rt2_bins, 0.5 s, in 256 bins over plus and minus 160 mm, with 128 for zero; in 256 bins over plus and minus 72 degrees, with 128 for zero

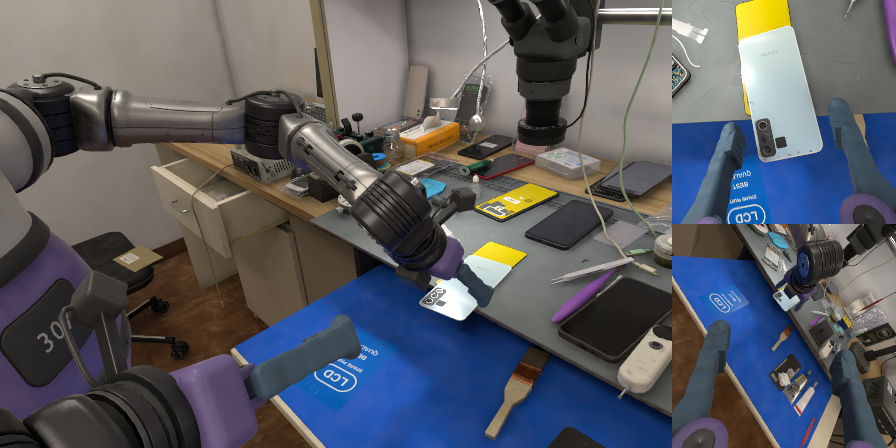R 473 -114 200, 30 86 -41, 90 -11 43, 100. L 617 203 37, 33 47 -82, 82 -57 0, 84. Camera 585 -378 455, -18 87 -47, 98 13 -13

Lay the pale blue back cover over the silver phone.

0 128 128 128 128 128 128 0 126 128 121 128 129 128 37
